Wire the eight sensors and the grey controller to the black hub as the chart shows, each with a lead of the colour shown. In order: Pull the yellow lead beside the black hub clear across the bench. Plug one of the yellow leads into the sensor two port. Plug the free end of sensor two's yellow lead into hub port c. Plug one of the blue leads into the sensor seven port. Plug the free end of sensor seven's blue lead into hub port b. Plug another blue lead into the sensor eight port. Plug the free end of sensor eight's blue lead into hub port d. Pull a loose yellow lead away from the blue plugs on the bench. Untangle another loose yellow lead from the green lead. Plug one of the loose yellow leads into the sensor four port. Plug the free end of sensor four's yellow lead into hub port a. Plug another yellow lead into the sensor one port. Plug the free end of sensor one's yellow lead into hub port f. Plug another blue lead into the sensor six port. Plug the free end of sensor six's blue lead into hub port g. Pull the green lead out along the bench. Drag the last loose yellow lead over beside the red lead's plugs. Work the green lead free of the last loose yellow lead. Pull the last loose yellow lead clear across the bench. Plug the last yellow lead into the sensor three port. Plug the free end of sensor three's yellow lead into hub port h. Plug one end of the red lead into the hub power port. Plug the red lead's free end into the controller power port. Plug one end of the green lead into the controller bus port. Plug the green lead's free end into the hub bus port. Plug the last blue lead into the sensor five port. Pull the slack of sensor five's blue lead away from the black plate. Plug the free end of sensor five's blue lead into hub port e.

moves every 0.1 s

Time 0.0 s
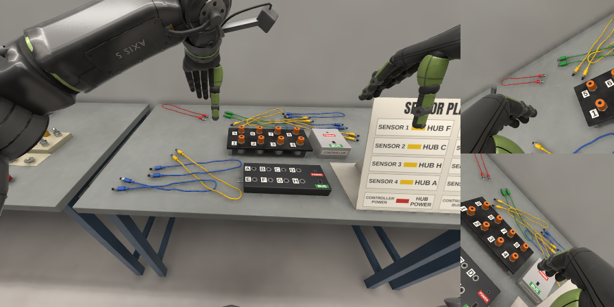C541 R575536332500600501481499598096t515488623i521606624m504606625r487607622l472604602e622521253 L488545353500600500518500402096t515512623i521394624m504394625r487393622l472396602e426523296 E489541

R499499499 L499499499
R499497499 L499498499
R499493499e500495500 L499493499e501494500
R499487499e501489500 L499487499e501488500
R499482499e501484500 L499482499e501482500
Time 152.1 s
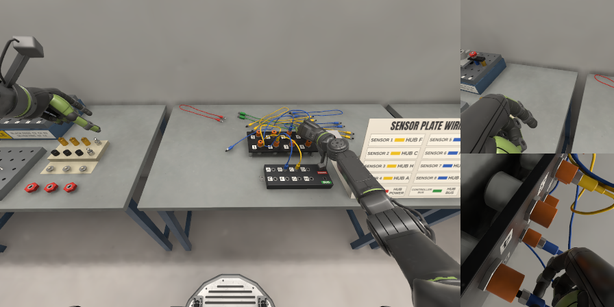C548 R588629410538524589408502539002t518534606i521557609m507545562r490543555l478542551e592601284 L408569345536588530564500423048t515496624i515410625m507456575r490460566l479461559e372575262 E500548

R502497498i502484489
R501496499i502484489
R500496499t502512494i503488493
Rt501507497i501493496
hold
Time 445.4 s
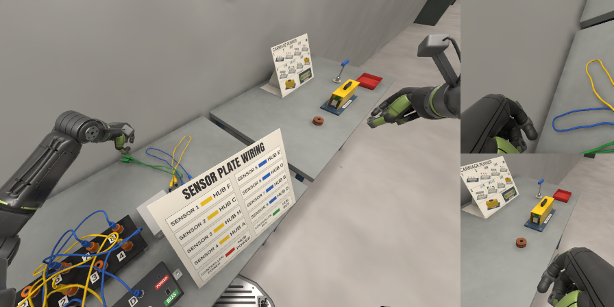C548 R588568343464588531565500576011t518529607i517566608m507544574r490540566l479539559e622579264 L407616366493600506499506400010t517471607i518436608m506457574r490460566l478461560e382590270 E500548

L501533514498513511500
L500535514498513510500
L500537512498512509500
L500534507499507506500
L500526502500503503500
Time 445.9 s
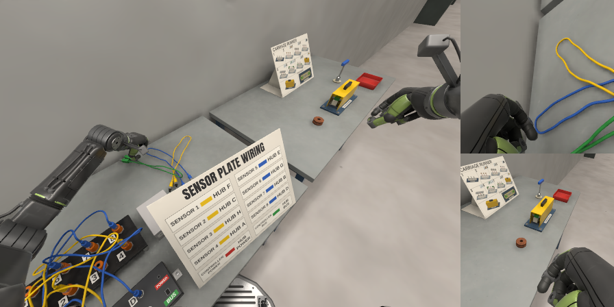C548 R588568343464588530565500576011t518529607i517566608m507544574r490540566l479539559e621579264 L406636373477597505477500403010t517471607i518436608m506457574r490460566l478461560e388595275 E500548

L499513499
L500503498501500500500
hold
hold
L497507500t500499499
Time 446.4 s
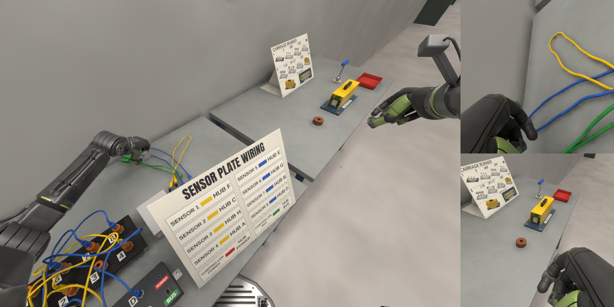C548 R588568343464588531565500576011t518529607i517566608m507544574r490540566l479539559e622579264 L406640373476597506476500403010t517471607i518436608m506457574r490460566l478461560e389596274 E500548

L494516501t500496498i500503499m500500499r500500499l500500499
L492523501t500499500i500501500m500499500
L492524501t501497499i501504499m500500499r500500499
L494519500t500501501i500500501m500500501r500500501l501500500
L497510499t500498499i500503499m500500499r500500499l501500500
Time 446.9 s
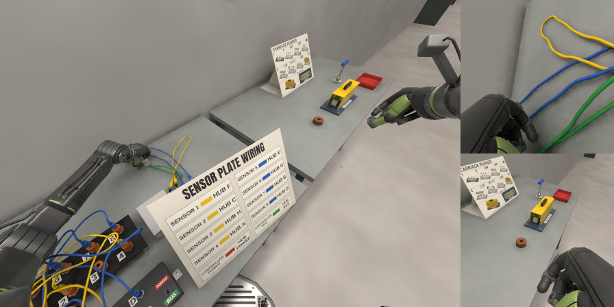C548 R588568343464588530565500576011t518529607i517566608m507544574r490540566l479539559e622579264 L403651374476597506476500403005t518468606i518438607m506457574r490460566l478461559e391599274 E500548

L499503499t500501501i500499501m500500501r500500501
L500500499i500499500
Lm500500501
hold
hold
L499501499
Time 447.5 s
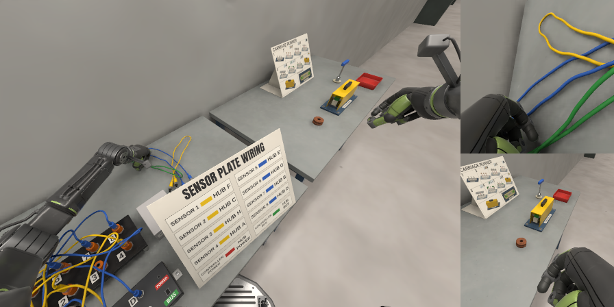C548 R588568343464588531565500576011t518529607i517566608m507544574r490540566l479539559e622579264 L402652374476597506476500403007t518469607i518437608m506457575r490460566l479461559e391599274 E500548

L499503499
L500504499
L500504499
L500503499
L500499499
hold
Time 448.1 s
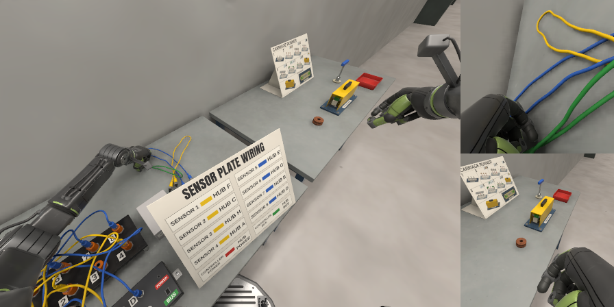C548 R588568343464588531565500576011t518529607i517566608m507544574r490540566l479539559e621579264 L402654374476597506476500403007t518469606i518438607m506457575r490460566l479461559e392599274 E500548

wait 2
Li499499501
hold
Lt500495500i500504501
hold
Li501505500
Li501505500
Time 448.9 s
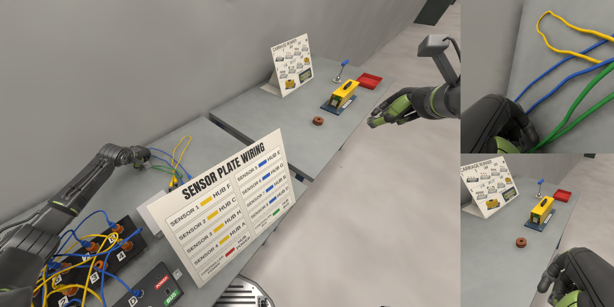C548 R588568343464588531565500576011t518529607i517566608m507544574r490540566l479539559e621579264 L402654374476597506476500403000t518464607i518441608m506457575r490460566l479461559e392599274 E500548

Lt500499500i501505500
Lt499499500i500505500
Lt499503500i500505500
Lt500503500i501505500
Li501505499
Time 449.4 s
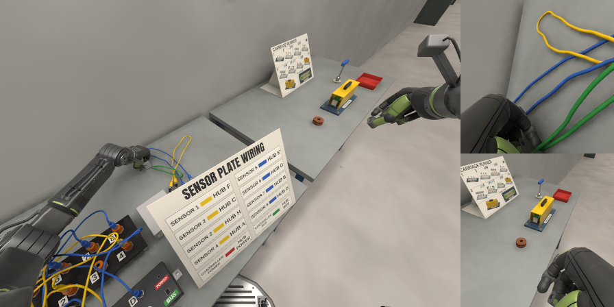C548 R588568343464588531565500576011t518529607i517566608m507544574r490540566l479539559e621579264 L402653374476597506476500403000t517466607i519448608m507457574r490460566l479461559e392599274 E500548

Lt500500499i500502499
Lt500496498i500502498m500500499r500500499
Lt500493497i501504497m500500497r500500497l500500498
Lt500492497i501506497
Lm500500497r500500497l501500497
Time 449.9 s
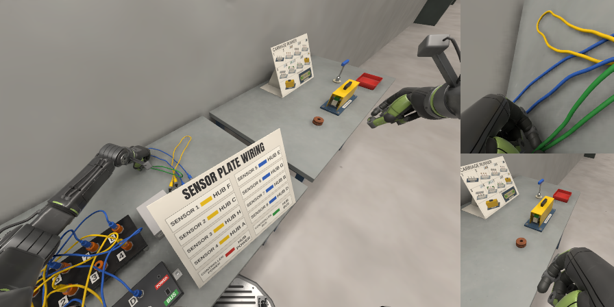C548 R588568343464588531565500576011t518529607i517566608m507544574r490540566l479539559e621579264 L402654374476597506476500403000t518465606i519449607m507457572r490460564l479461558e392599274 E500548

L500500499m500500497r500500497
Lm500500497r500500497l501499497
Lm500500497r500500497
Lm500500497r500500497l500500498
Lm500500497r500499497l500500498
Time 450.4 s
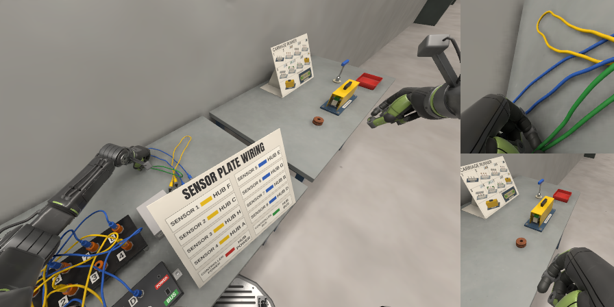C548 R588568343464588531565500576011t518529607i517566608m507544574r490540566l479539559e621579264 L402654374476597506476500403000t518465606i519449608m507456567r490460559l479460554e392599274 E500548

L500499499m500500497
L502493497500500499500m500500497r500499498l500499498
L505485496i501506496m500499498
L506476495500499500500t500495498i501505497m500499498r499499499l500499499
L505470495500498500500t500496499i501503498m500499500r499498499l500499500
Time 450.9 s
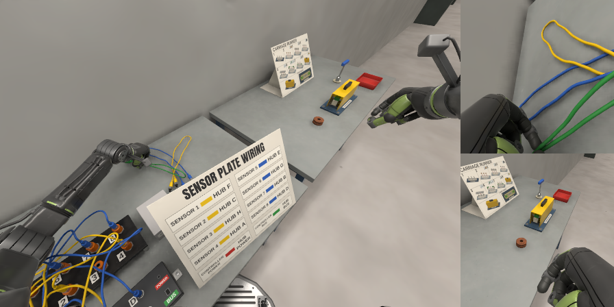C548 R588568343464588530565500576011t518529607i517566608m507544574r490540566l479539559e622579264 L405646372477597506477500403000t518465606i519449608m507455563r490458557l479459551e390598273 E500548

L503467495500498500500m500500502r500499501l500500501
L501467495500497500500l500500502
L501467496500497500500m500501502r500501502
L500468496500497500500
L500468496500497500500m500500501
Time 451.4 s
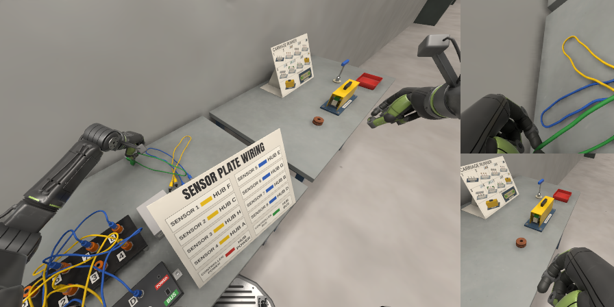C548 R588568343464588530565500576011t518529607i517566608m507544574r490540566l479539559e622579264 L405629370477597505483501402000t518465607i520449608m507456566r490458559l478459553e387594273 E500548

L500468496499498500500
L500473496499498500500
L500480497500498500500
L500489498
hold
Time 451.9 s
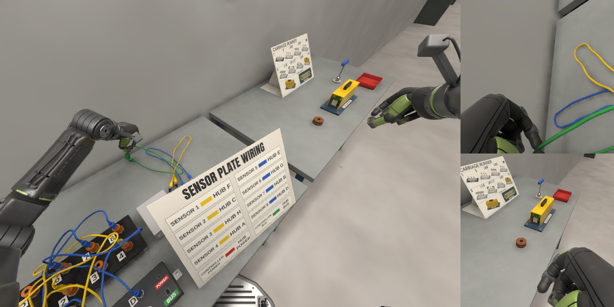C548 R588568343464588531565500576011t518529607i517566608m507544574r490540566l479539559e621579264 L405619369476597504485500401000t518465607i520449608m507456566r490459559l478459553e385590275 E500548

hold
hold
hold
hold
hold
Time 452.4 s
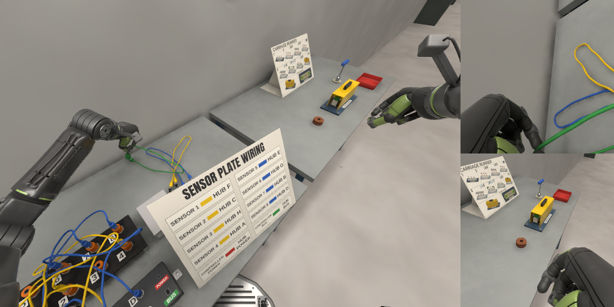C548 R588568343464588531565500576011t518529607i517566608m507544574r490540566l479539559e622579264 L405619369476597503485500401000t518465607i520449608m507456566r490459559l478459553e385590275 E500548

hold
hold
hold
hold
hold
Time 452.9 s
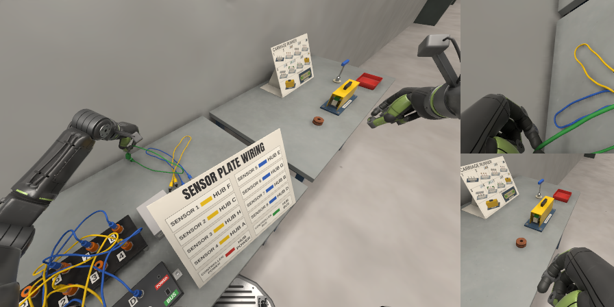C548 R588568343464588531565500576011t518529607i517566608m507544574r490540566l479539559e622579264 L405619369476597503485500401000t518465607i520449608m507456566r490459559l478459553e385590275 E500548

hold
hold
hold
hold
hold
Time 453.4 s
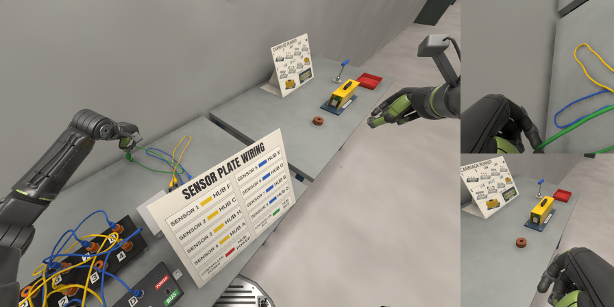C548 R588568343464588531565500576011t518529607i517566608m507544574r490540566l479539559e622579264 L405619369476597503485500401000t518465607i520449608m507456566r490459559l478459553e385590275 E500548

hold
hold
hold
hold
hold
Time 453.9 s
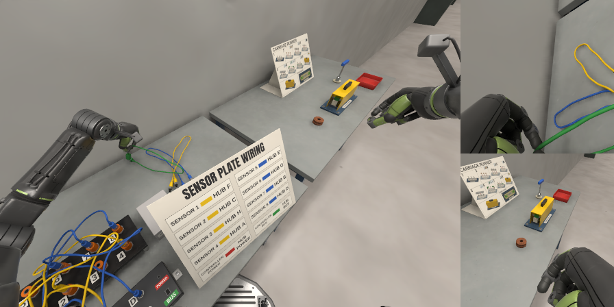C548 R588568343464588531565500576011t518529607i517566608m507544574r490540566l479539559e622579264 L405619369476597503485500401000t518465607i520449608m507456566r490459559l478459553e385590275 E500548

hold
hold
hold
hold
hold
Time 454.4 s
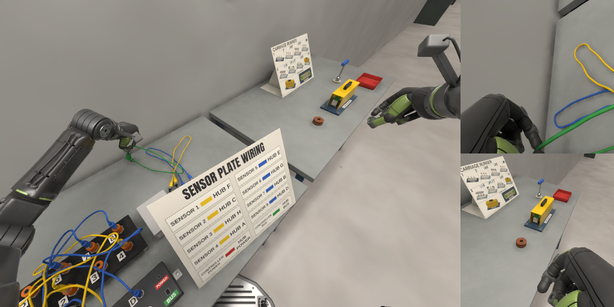C548 R588568343464588531565500576011t518529607i517566608m507544574r490540566l479539559e622579264 L405619369476597503485500401000t518465607i520449608m507456566r490459559l478459553e385590275 E500548

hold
L498498492500499500500
L496497484500497500500
L494496478500496500500
L493496475500495500500
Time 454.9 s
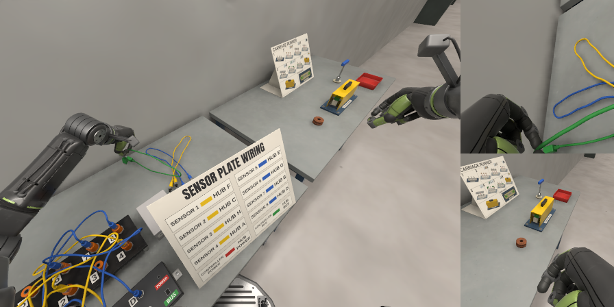C548 R588568343464588530565500576011t518529607i517566608m507544574r490540566l479539559e622579264 L403618362476597502490500401000t518465607i520449608m507456566r490459559l478459553e382589270 E500548

L490495473500494500500
L487496471500493500500
L483496466500491500500
L479495462499489500500
L475495460499489500500t500496498i500504498
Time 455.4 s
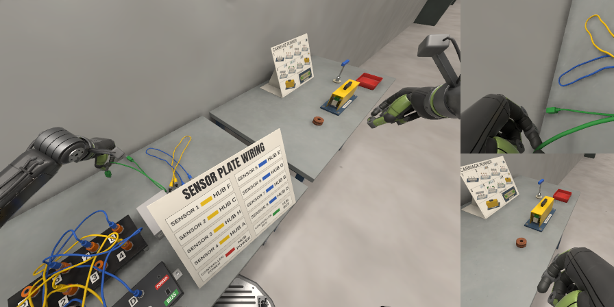C548 R588568343464588531565500576011t518529607i517566608m507544574r490540566l479539559e622579264 L394616344476597499507500400000t518465607i520449608m507456566r490459559l478459553e373583256 E500548

L473496462500489500500i500505497e478460464
L476497469500490500500t500495498m500500499r500499499l501500499
L480497478499492500500t500497498i501504498
L483498482499493500500l501500500e490442488
L483498482500494500500m500500501r500500501e496415498
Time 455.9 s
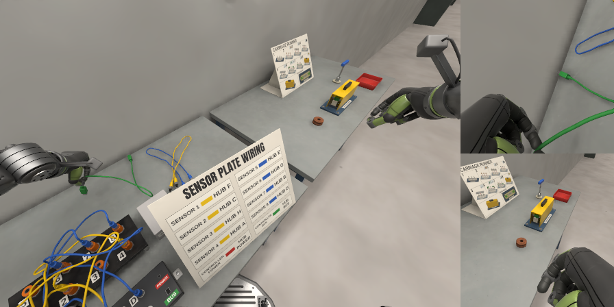C548 R588569344464588530565500576011t518529607i517566608m507544574r490540566l479539559e622579265 L382615331476597495523500403000t518465606i519449608m507456566r490458558l479459553e364558242 E500548

L475497477500492500500t500496498e505407499
L465498471500489500500t500495498i501504497
L458497469500487500500i501505497m500500499r500500499
L456498470500488500500m500500498r500500498l500500499
L455499473500489500500t500496498i500504498
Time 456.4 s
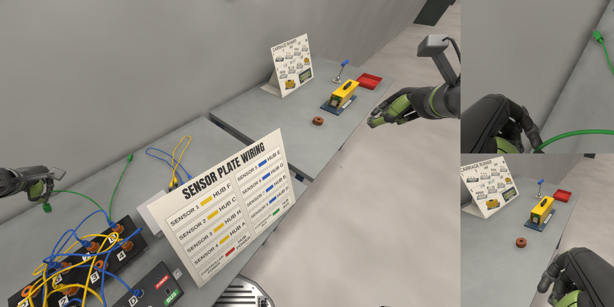C548 R588568344464588531565500576011t518529607i517566608m507544574r490540566l479539559e622579265 L362615316478597490542500409000t518465606i520449608m507456565r490458558l479459552e369523239 E500548

L455501475500490500500m499500500r499500500
L456501476500491500500m500500501r500500501l500500501
L456501477499492500500
L458501479499492501500
L462501480500493501500
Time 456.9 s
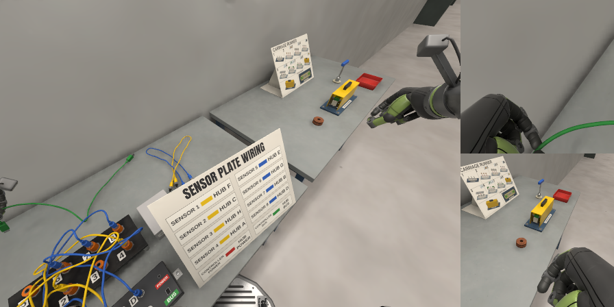C548 R588568344464588531565500576011t518529607i517566608m507544574r490540566l479539559e622579265 L338617304480597486556500417000t518465606i520449608m507456566r490458559l478459553e371517235 E500548

L468500484500495500500t500495498i501505497
L474500488500497500500t500496498i500503498e501498505
L479500490500497501500e501498505
L482499491500497501500
L489499494m500500501r500500501
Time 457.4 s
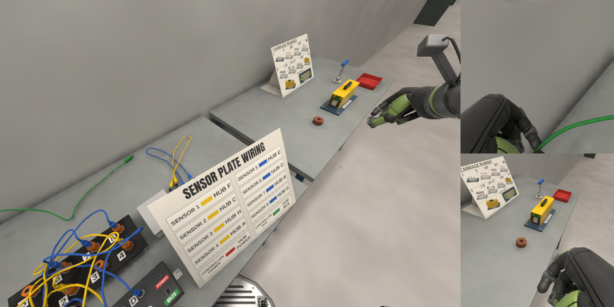C548 R588568344464588530565500576011t518529607i517566608m507544574r490540566l479539559e622579265 L325617298481597485561500421000t518465606i519449608m507456566r490458559l478459553e372516237 E500548

hold
hold
Ll501500501
hold
hold
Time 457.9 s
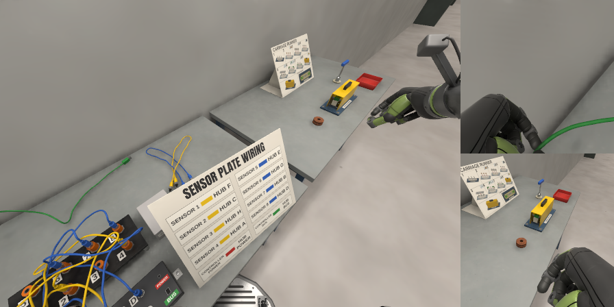C548 R588568344464588531565500576011t518529607i517566608m507544574r490540566l479539559e622579265 L325617298481597485561500421000t518465606i519449608m507456566r490458560l479459554e372516237 E500548

hold
L502499500
hold
hold
hold
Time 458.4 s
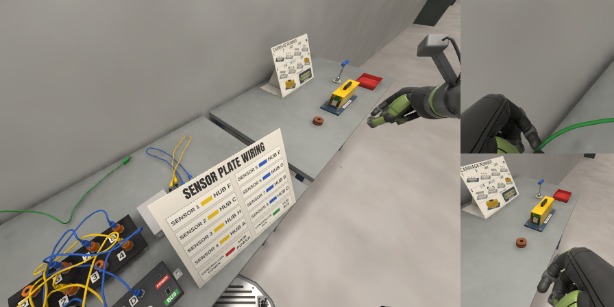C548 R588568344464588531565500576011t518529607i517566608m507544574r490540566l479539559e622579265 L325617298481597485561500421000t518465606i519449608m507456566r490458560l479459554e372516237 E500548

hold
hold
hold
hold
hold
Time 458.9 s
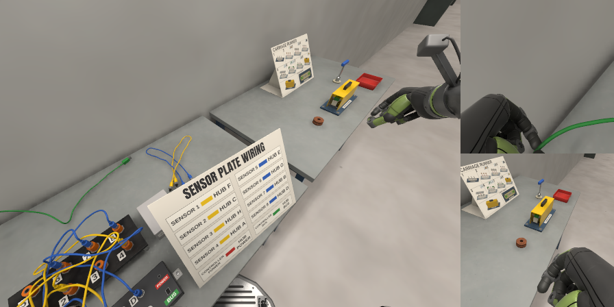C548 R588568344464588531565500576011t518529607i517566608m507544574r490540566l479539559e622579265 L325617298481597485561500421000t518465606i519449608m507456566r490458560l479459554e372516237 E500548

hold
hold
hold
hold
hold
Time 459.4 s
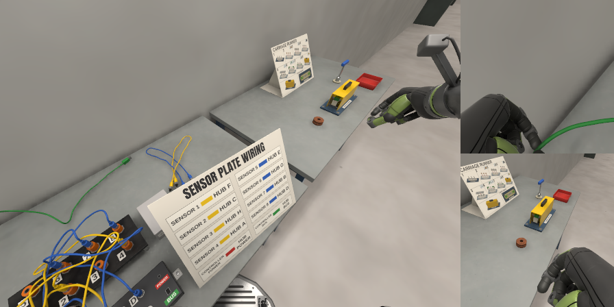C548 R588568344464588531565500576011t518529607i517566608m507544574r490540566l479539559e622579265 L325617298481597485561500421000t518465606i519449608m507456566r490458560l479459554e372516237 E500548

hold
hold
hold
hold
L500508499500499500500
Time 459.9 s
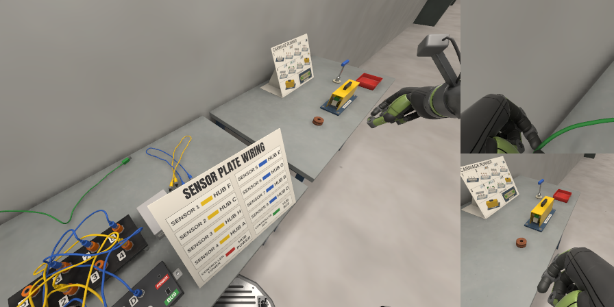C548 R588568344464588531565500576011t518529607i517566608m507544574r490540566l479539559e622579265 L325618298481597485561500421000t518465606i519449608m507456566r490458560l479459554e372516237 E500548

L499518499
L503524502500500500500
L509525505500501500500
L515524508500503500500
L518523510500504500500
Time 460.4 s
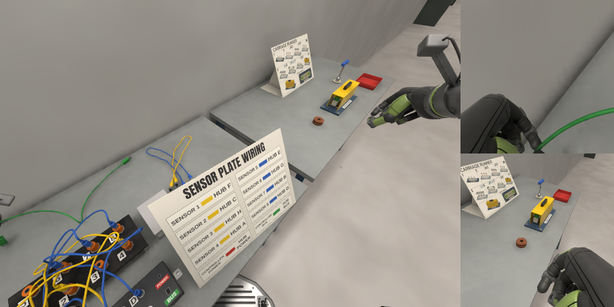C548 R588568344464588531565500576011t518529607i517566608m507544574r490540566l479539559e622579265 L329631301481597485559499419000t518465606i519449608m507456566r490458560l479459554e367528236 E500548

L519522509500504501500
L519522509501504501500
L518524509501504500500
L517525508500504500500
L517524508500504500500
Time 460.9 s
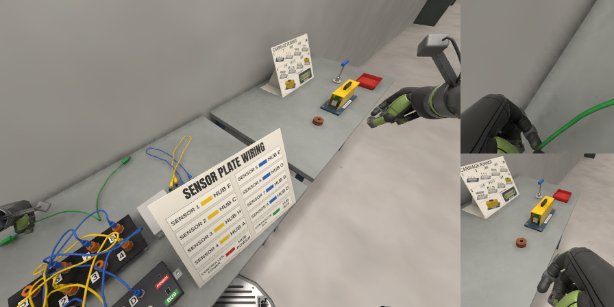C548 R588568344464588531565500576011t518529607i517566608m507544574r490540566l479539559e622579265 L339645306479597487553500415000t518465606i519449608m507456566r490458560l479459554e364541238 E500548

L516523508500504500500
L513518506
L508511503
L504505501
hold
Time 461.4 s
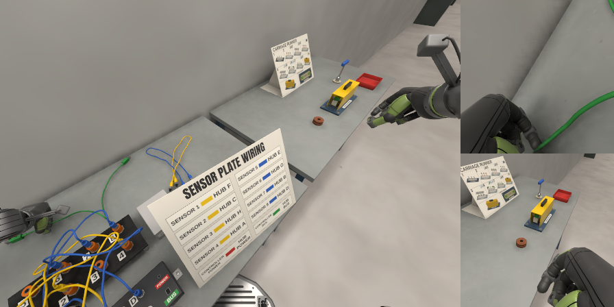C548 R588568344464588531565500576011t518529607i517566608m507544574r490540566l479539559e622579265 L344652309479597488551500414000t518465606i519449608m507456566r490458560l479459554e364550240 E500548

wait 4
L500498499
hold
hold
hold
Lt500499501i500501501m500500501r500501500
Lt499509510i497487511m499501503r500501503l501501502
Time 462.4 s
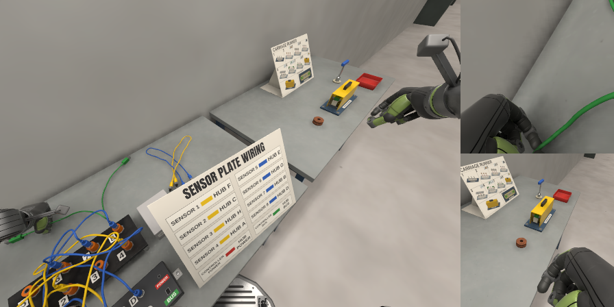C548 R588568344464588531565500576011t518529607i517566608m507544574r490540566l479539559e622579265 L343652308479597488551500414000t518465607i519449608m507456567r490458560l479459554e364550240 E500548

Lt498524516i496469516m499502504r500502504l500501504
Lt498525514i496465513m500502504r500502504l500500503
Lt499525508i498467507m500501503r500501503l500500503
Lt499519503i500473501m500499504
L499508498t501516501i502483499m500498503r500499502
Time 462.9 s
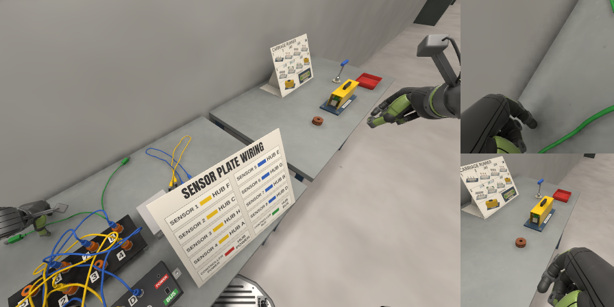C548 R588568344464588531565500576011t518529607i517566608m507544574r490540566l479539559e621579265 L343650309479597488551501414044t513492624i515407625m506458573r490460565l479460559e363549240 E500548

Lt502514499i501500500l500501501
Li500508501
Lt504497501i500509502
Lt503487501i500513502m500500498r500500498l500500498
Lt503482501i501516502m500500497r500500497
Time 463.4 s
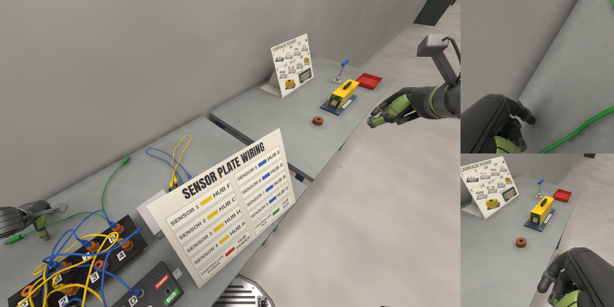C548 R588568344464588531565500576011t518529607i517566608m507544574r490540566l479539559e621579265 L343650309479597488551501414057t512503624i514404625m506456574r490460566l479461559e363549240 E500548

Lm500500497l501500497
Lt503486501i502513501m500500497r500500497l501499497
Re500499500 Lt503490500m500500497r500500497e500507498
Lt503493500i501508500m500500497l500500498
Lt503495500i501506500m500500497r499500497l500500498
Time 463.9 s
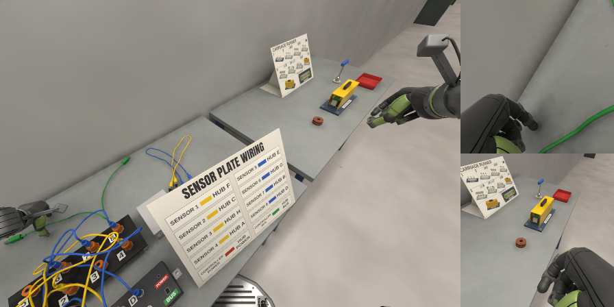C548 R588568344464588531565500576011t518529607i517566608m507544574r490540566l479539559e621579265 L342650309478597488551501414040t512490624i514414626m506456569r491460561l479460555e363550239 E500548

Lt503498500i501503500m500500497l500500498
Re500499500 Lt503499500i501502500m500500497r500499498l500499498e500507498
Lt503500500i501501500
Lt503502500i501501500m500499500l500499500
L501508497i501500500m500500502r500499501l500500501
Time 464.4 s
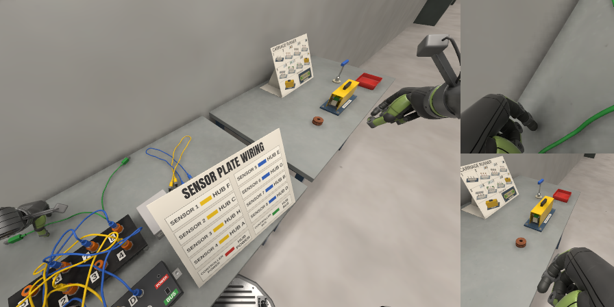C548 R588568344464588531565500576011t518529607i517566608m507544574r490540566l479539559e621578265 L342650309478597488551501414040t512490624i514414625m506456565r490459559l479459553e363551238 E500548

Re500500499 Lt503502500i501499500m500500503r500500502l500501502e500506499
Lt503503500
Li501499501m500500502r500501502l501501502
Lt503504501m500500502r500500502l501500502
L501508497m500500503e501504501
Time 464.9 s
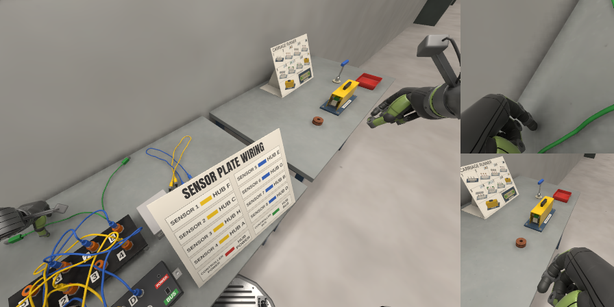C548 R588568344464588531565500576011t518529607i517566608m507544574r490540566l479539559e621578265 L343650309478597489551501414041t512491624i514413626m506456569r490459562l479460556e363552237 E500548

Lr500500502l500500502e501504501
Re499501501 Lt503503500i501499500l500500501e500507499
Lt503503500i501500500m500500499r499500500
L500509498l500500499
Re499500500 Lr500500499e500506499
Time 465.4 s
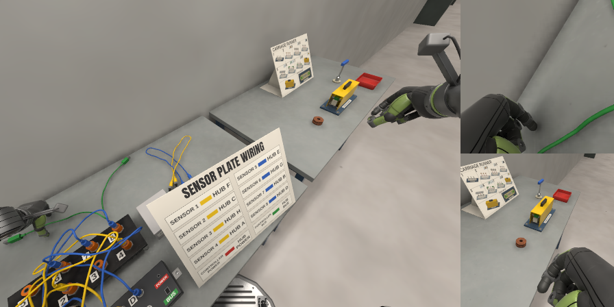C548 R588568344464588531565500576011t518529607i517566608m507544574r490540566l479539559e621578265 L343649310478597489551501414041t512491624i513413625m506456570r490459563l479460557e363553236 E500548

hold
Re500500499 Le500507498
L500509497499500498500
Le501503500
hold
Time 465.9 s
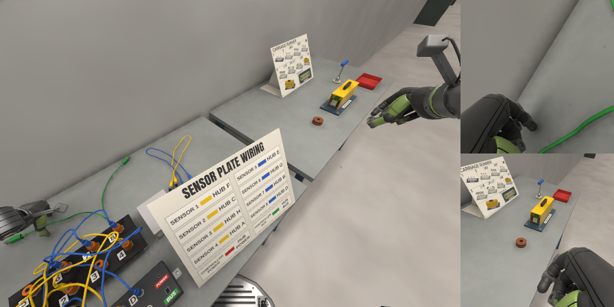C548 R588568344464588531565500576011t518529607i517566608m507544574r490540566l479539559e621579265 L343650310478597489551501414041t511491624i513413625m506456570r490459562l479460556e363556234 E500548

hold
hold
L503495498t504498499i503503500
L505480500t504493499i503508500m500500498r500499498l500499498e500498486
L509466508501499499500t502492499m500500497r500500497e500493488
